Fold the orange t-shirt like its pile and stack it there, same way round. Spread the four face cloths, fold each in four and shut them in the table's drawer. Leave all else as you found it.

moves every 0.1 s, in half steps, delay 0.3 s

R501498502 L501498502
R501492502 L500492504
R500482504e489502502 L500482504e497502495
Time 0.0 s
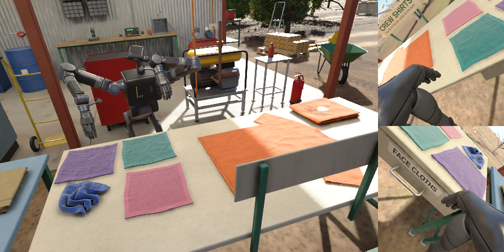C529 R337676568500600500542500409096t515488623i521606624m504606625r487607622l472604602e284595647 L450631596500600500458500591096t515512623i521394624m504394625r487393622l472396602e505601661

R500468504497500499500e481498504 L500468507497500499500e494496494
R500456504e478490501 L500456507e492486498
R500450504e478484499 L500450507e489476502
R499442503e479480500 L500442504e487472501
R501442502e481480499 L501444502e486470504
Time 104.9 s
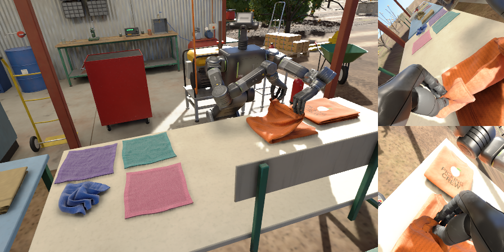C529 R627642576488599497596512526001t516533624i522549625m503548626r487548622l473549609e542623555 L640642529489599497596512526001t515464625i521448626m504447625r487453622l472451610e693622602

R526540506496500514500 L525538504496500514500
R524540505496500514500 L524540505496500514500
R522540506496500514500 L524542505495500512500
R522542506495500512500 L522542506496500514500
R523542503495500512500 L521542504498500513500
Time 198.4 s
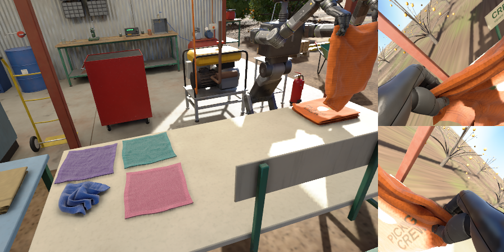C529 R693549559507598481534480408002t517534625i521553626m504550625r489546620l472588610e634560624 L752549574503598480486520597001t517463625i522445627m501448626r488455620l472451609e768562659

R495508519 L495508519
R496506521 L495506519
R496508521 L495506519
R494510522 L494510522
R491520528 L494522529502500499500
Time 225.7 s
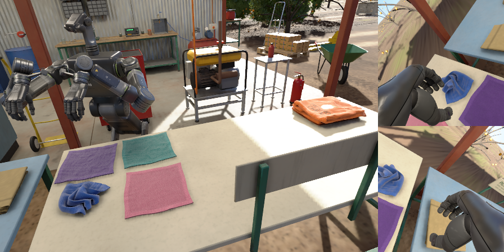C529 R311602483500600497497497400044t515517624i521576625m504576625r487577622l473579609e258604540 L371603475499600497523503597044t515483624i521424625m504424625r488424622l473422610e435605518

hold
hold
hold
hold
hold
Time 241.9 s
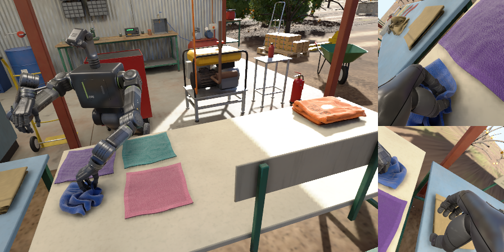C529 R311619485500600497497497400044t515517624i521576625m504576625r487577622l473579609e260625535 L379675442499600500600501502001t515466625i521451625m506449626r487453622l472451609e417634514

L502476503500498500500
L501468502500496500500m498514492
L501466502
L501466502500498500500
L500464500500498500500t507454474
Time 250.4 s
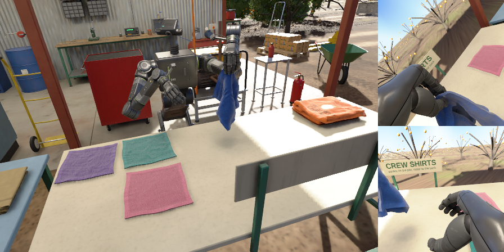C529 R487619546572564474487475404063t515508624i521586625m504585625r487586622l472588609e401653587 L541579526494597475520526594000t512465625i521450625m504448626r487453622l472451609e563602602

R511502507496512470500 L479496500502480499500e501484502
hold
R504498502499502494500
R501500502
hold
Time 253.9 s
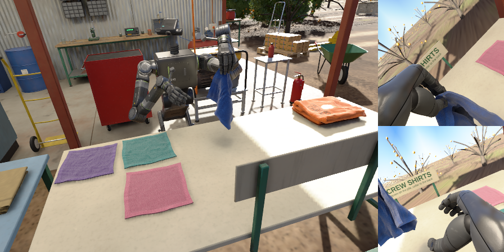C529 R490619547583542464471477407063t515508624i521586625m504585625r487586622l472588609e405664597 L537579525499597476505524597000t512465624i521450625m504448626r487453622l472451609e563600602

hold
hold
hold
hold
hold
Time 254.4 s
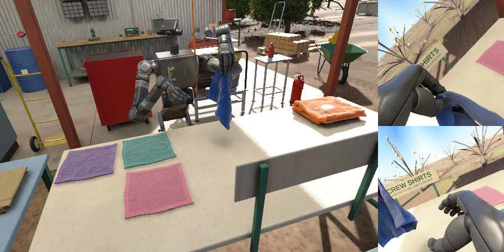C529 R490619547583542464471477407063t515508624i521586625m504585625r487586622l472588609e405664597 L537579525499597476505524597000t512465624i521450625m504448626r487453622l472451609e563600602

hold
hold
hold
hold
hold
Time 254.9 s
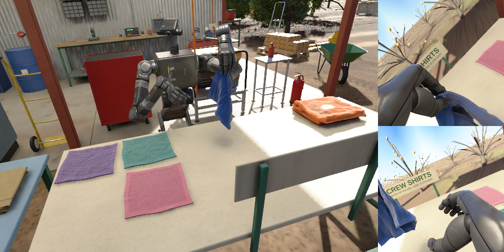C529 R490619547583542464471477407063t515508624i521586625m504585625r487586622l472588609e405664597 L537579525499597476505524597000t512465624i521450625m504448626r487453622l472451609e563600602

hold
hold
hold
hold
hold
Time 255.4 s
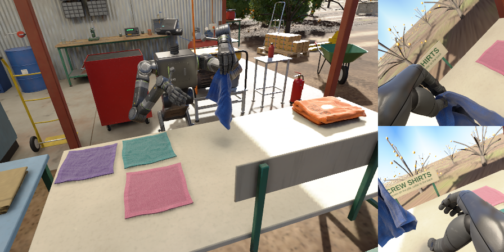C529 R490619547583542464471477407063t515508624i521586625m504585625r487586622l472588609e405664597 L537579525499597476505524597000t512465624i521450625m504448626r487453622l472451609e563600602

hold
hold
hold
hold
hold
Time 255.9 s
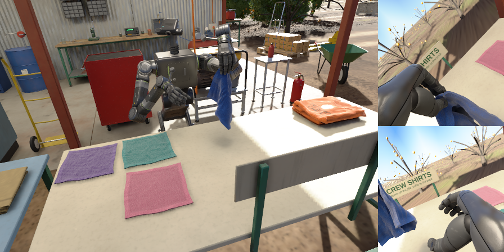C529 R490619547583542464471477407063t515508624i521586625m504585625r487586622l472588609e405664597 L537579525499597476505524597000t512465624i521450625m504448626r487453622l472451609e563600602

hold
hold
hold
hold
hold
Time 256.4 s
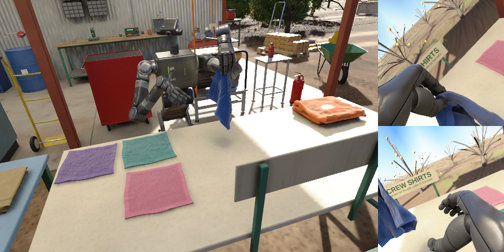C529 R490619547583542464471477407063t515508624i521586625m504585625r487586622l472588609e405664597 L537579525499597476505524597000t512465624i521450625m504448626r487453622l472451609e563600602

hold
hold
hold
hold
hold
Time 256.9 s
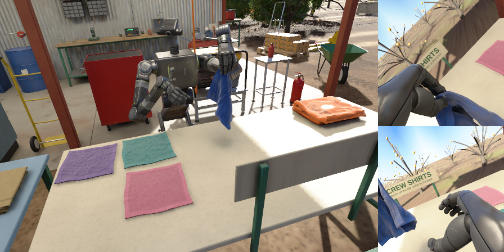C529 R490619547583542464471477407063t515508624i521586625m504585625r487586622l472588609e405664597 L537579525499597476505524597000t512465624i521450625m504448626r487453622l472451609e563600602

hold
hold
R522484499506504494500t500504500i500497500m500497500r500497500l500497500
R545470495514506488500t500506500i500494500m500495500r500495500l500494500
R563462494518508483500e593482465
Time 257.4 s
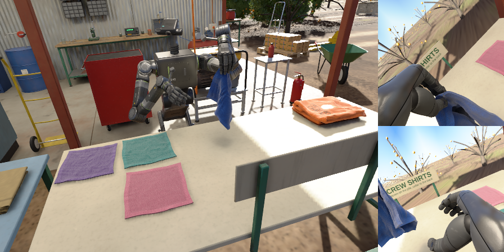C529 R490619547583542464471477407063t515508624i521586625m504585625r487586622l472588609e405664597 L537579525499597476505524597000t512465624i521450625m504448626r487453622l472451609e563600602

R565462493518508483500t500505500i500497500m500499500r500496500l500497500e573464455
R563462494518508483500t501517498i500492499m500496499e555450447
R556464493516508484500t500504500i500498500m500499500e542444448
R549482493510504490500t500497500i500501500e524452461
R541500488504502495500e505464472
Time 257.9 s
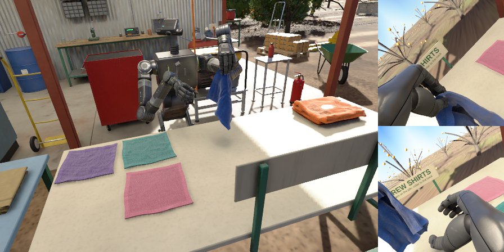C529 R504611545586536464464493407047t515517624i521579625m504581625r487580622l472582609e422657588 L537579525499597476504524597000t512465624i521450625m504448626r487453622l472451609e563600602

R538512485e496470477
R535512484e496470477
R535512484e498472480
R536512486e509480488
R537514488
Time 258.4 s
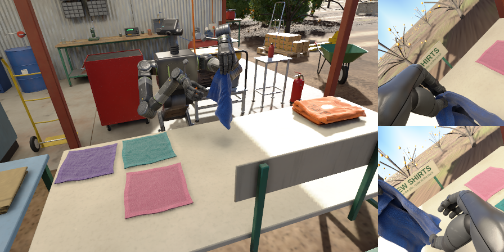C529 R514611542587534463461500408050t515515624i521579625m504580625r487580622l472582609e425649581 L537579525499597476505524597000t512465624i521450625m504448626r487453622l472451609e563600602

R535512489
R521506492
R508502498
hold
hold
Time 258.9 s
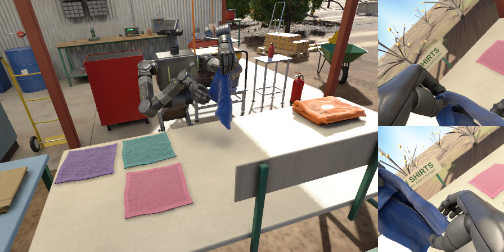C529 R523614538587534464461500408050t515515624i521579625m504580625r487580622l472582609e428645579 L537579525499597476504524597000t512465624i521450625m504448626r487453622l472451609e563600602

hold
hold
R497498499
hold
R496498500
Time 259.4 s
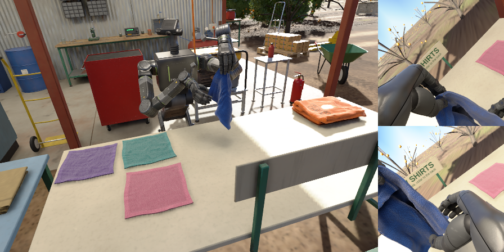C529 R524615538587534464461500408050t515515624i521579625m504580625r487580622l472582609e429646579 L537579525499597476505524597000t512465624i521450625m504448626r487453622l472451609e563600602

hold
hold
hold
hold
hold
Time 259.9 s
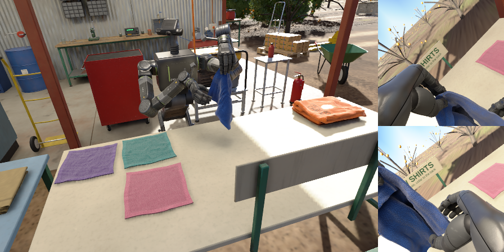C529 R523615537587534464461500408050t515515624i521579625m504580625r487580622l472582609e429646579 L537579525499597476505524597000t512465624i521450625m504448626r487453622l472451609e563600602

hold
hold
hold
hold
hold
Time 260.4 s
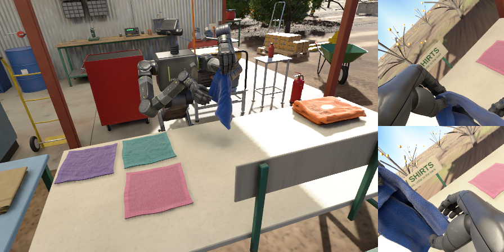C529 R523615537587534464461500408050t515515624i521579625m504580625r487580622l472582609e429646579 L537579525499597476505524597000t512465624i521450625m504448626r487453622l472451609e563600602

Rt500502500i500498500m500498500r500498500l500498500
Rt500505500i500495500m500495500r500495500l500495500
Rr500495500l500495500
Rt500504500i500496500m500495500r500495500l500495500
Rt500503500i500496500m500495500r500495500l500495500
Rt500503500i500496500r500495500l500495500
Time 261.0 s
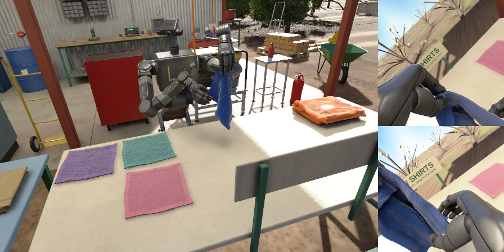C529 R524615537587534464461500408044t515517624i521576625m504577625r487577622l472579609e429646579 L537579525499597476505524597000t512465624i521450625m504448626r487453622l472451609e563600602

Ri500496500m500495500r500495500l500495500
Rt500503500i500496500m500496500r500495500l500495500
Rt500503500i500496500m500495500r500495500l500495500
Rt500503500i500496500m500495500r500495500l500495500
Rt500503500i500496500m500495500r500495500l500495500
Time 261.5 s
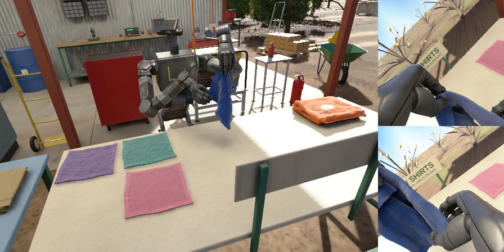C529 R524615537587534464461500408033t515522624i521570625m504570625r488569622l472571609e429646579 L537579525499597476505524597000t512465624i521450625m504448626r487453622l472451609e563600602

Rt500503500i500496500m500495500r500495500l500495500
Rt500504500i500496500m500495500r500495500l501495500
Ri500496500m500495500r500494500l501495500
Rt500504500i500496500m500495500r500494500l500495500
Rt500504500i500496500m500495500r500494500l500495500
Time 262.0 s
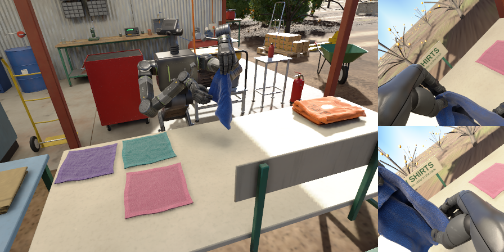C529 R524615537587534464461500408021t515526624i521564625m504561625r488561622l472563609e429646579 L537579525499597476505524597000t512465624i521450625m504448626r487453622l472451609e563600602

Rt500504500i500496500m500495500r500494500l500495500
Rt500504500i500496500m500495500l500495500
Rt499504500i500496500m500495500
Rt499504500i500496500m500495500r500495500l500495500
Rt500504500i500495500m500495500l500495500
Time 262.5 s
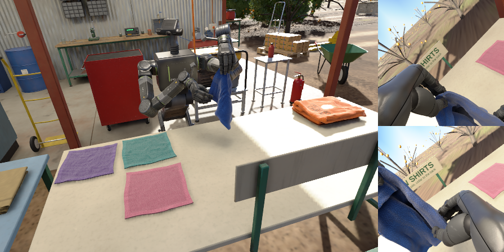C529 R524615537587534464461500408009t516532624i521558625m504554625r487552622l472555609e429646579 L537579525499597476505524597000t512465624i521450625m504448626r487453622l472451609e563600602

Rt500505500i500495500m500496500
Rt500505500i500495500
Rt500506500i500494499
Rt500508499
Rt501510497i499494498m500496498
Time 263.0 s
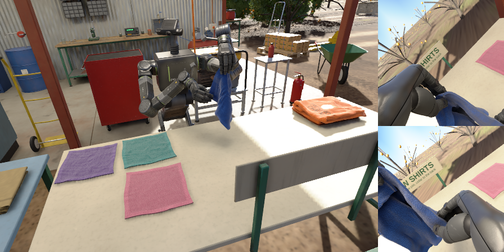C529 R524615537587534464461500408001t515535625i521553626m504549626r487547622l472549609e429646579 L537579525499597476505524597000t512465624i521450625m504448626r487453622l472451609e563600602

Rt503527489i498485494m501491495
Rt506541478i497477489m502487493
Rt507546472i497474486m502486491
Rt507545473
Rm503487492
hold
Rt507544474
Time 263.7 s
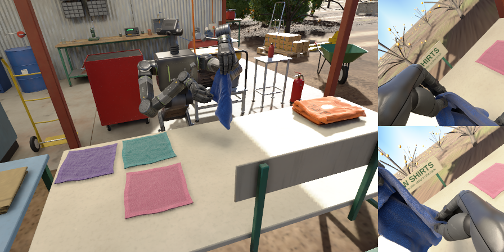C529 R523615537587534464461500408000t514538625i522550625m504548626r487547622l472549609e429646579 L537579525499597476505524597000t512465624i521450625m504448626r487453622l472451609e563600602

hold
R493498495499498505500 L497500499500502500500
R479498484496492516500 L499506494497506499500
R466498473492488526500 L497512488497508499500
R460498467489486529500e445466476 L498514485496510500500
R460500467489488529500e446464478 L495514484497510502500
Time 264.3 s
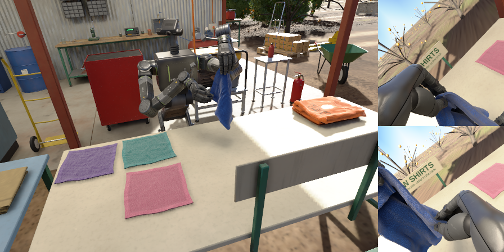C529 R523615537586536464462498407000t514539624i522550626m503548626r487547622l472549609e427644578 L537579525499597476505524597000t512465624i521450625m504448626r487453622l472451609e563600602

R461500469491488528500e449464483 L498514485496510500500
R463496468491486528500 L499514487497510499500
R464488465489486529500 L501514486496510500500
R463484464489486529500 L499514487497510502500
R464482461490486531500 L498514485497510502500
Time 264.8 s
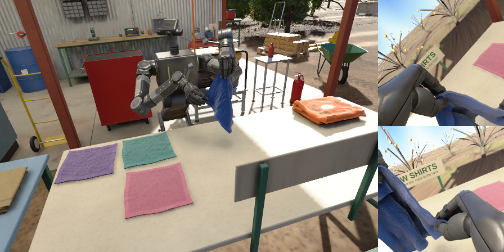C529 R514616529579553470475483405000t514539624i522550626m503548626r487547622l472549609e414636573 L536584521496596473514527595000t512465624i521450625m504448626r487453622l472451609e563604602

R465482463491486528500i496474486 L498512485496510500500
R465482463491488528500 L501512486496510500500
R467480463491488528500 L501512486496512500500
R474476462490488531500 L501512486496512500500
R478474462489486529500 L501514486496510500500
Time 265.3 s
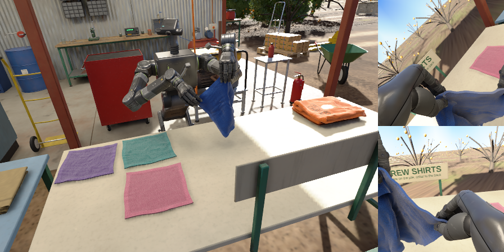C529 R505613519567569473492471405000t514540624i522550626m503548626r487547622l472549609e406625570 L536588516493595471522530593000t512465624i521450625m504448626r487453622l472451609e563607602

R480474461489486529500e494448490 L501514486497510502500
R480474461489488529500 L503514485498510501500
R480472461490488531500 L503512485497510499500
R482474464490488531500 L504512486496510500500
R487476466490488531500 L505512488496510500500
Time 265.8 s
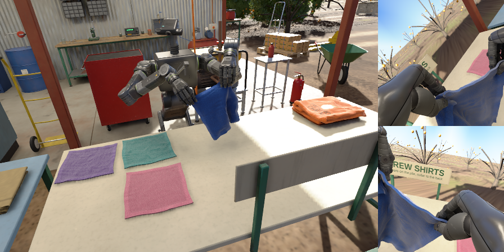C529 R499608509552581474512463408000t514540624i522550626m503548626r487547622l472549609e404613568 L536592512489594469530533589000t512464624i521450626m504448626r487453622l472451609e562609602

R493480467489488529500 L506512487497510502500
R494480466489488529500 L506512487496510500500
R493482467490488531500 L506514487497510499500
R493480467490488531500 L505514485497510499500
R491484473490490527500 L507512489498508501500
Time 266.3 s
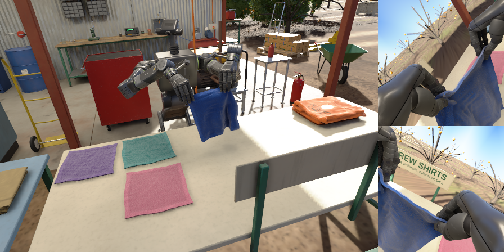C529 R496603501535589471529461413000t515540624i522550626m503548626r487547622l472549609e407605566 L535596508486593467537536586000t513464624i521450626m504448627r487453622l472451609e561610601

R493490483 L509506495
R492496493497500506500
hold
hold
hold
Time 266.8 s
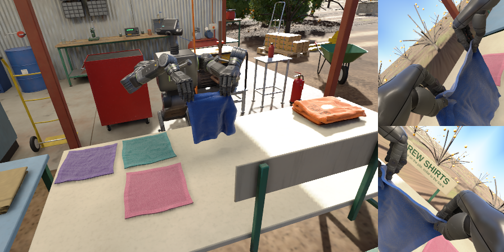C529 R496599494520593467546462419000t515540624i522551626m503548626r487547622l472549609e413598565 L535599504482592467543538582000t513464624i522449626m504448627r487453622l472451609e559610601

hold
R495514491 L510514497
R501530486 L510528490
R505540481 L512538484
R505540485 L510538485
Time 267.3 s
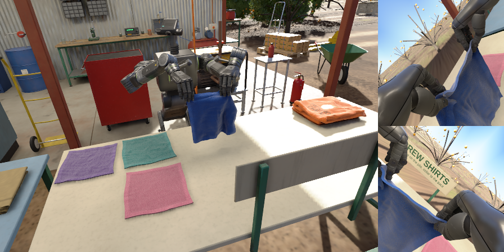C529 R496599494519592467546462420000t515540624i522551626m503548626r487547622l472549609e413598565 L534599504482592466543538582000t513464624i522449626m504448627r487453622l472451609e559610601

R499540503 L505538504502502496500
R492542523497500499500 L498538524502504496500
R487540533e464530505 L495540535504506495500
R488542535497502499500e465528507 L496540537505506497500
R489542534497502499500 L496542537505506497500
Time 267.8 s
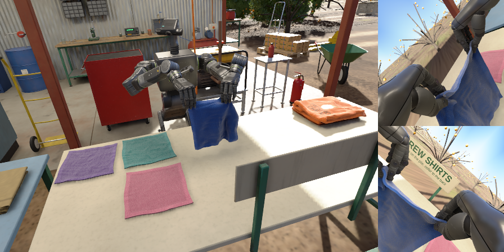C529 R497607491519593467545462419000t515540624i522551626m503548626r487547622l472549609e414602565 L535607501482593467543537582000t513464624i522449626m504448627r487453622l472451609e559613601

R489546537497502499500 L496542537505508497500
R487548542497500499500 L494546542506510494500
R484552548497500499500 L493550548508512493500
R483552551497500499500 L492552553508514493500
R484554553497502499500 L491554556508516493500
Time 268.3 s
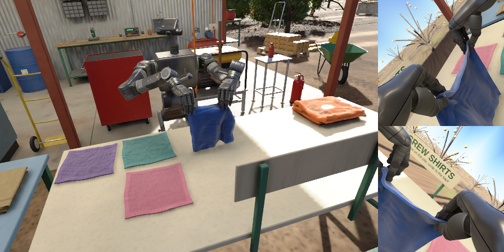C529 R495619500520591465545459420000t515540624i522551626m503548626r487547622l472549609e404611567 L533619510482594471550534580000t513464624i522449626m504448627r487453622l472451609e562626606

R484554553497502499500 L492552553508516493500
R484556553 L492554553508514493500
R484554553497500499500e467532519 L492554553508514493500
R483554554 L491554556508514493500
R484554553497500499500 L493552555508516493500
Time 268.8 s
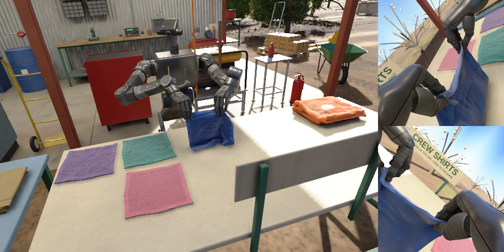C529 R492632512521590462544457421000t515540624i522551626m503548626r487547622l472549609e396621571 L530632522484596478560527575000t513464624i522449626m504448626r487453622l472451609e565636612

R484554553497502499500 L492552553508516493500
R484554553497502499500 L492554553508514493500
R483554554497502499500 L492554553508514493500
R483554554497500499500 L493554555508516493500
R483552551497500499500e476530526 L492552553508516493500
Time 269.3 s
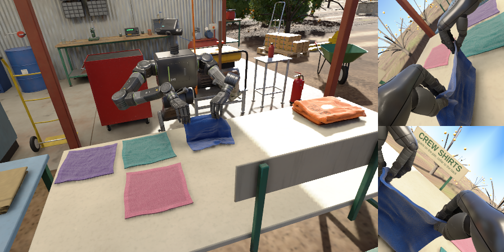C529 R489645525522589461544455422000t515540624i522551626m503548626r487547622l472549609e390630576 L526645534486598485570520568000t513464624i521449626m504448626r487453622l472451609e568645620

R485544546497502499500e478524522 L493546548508514493500
R486536540497502499500 L494538542505512493500
R486532536 L495532540505510493500
R486532536497500499500 L495534540505510493500
R486530536 L495534540505510493500
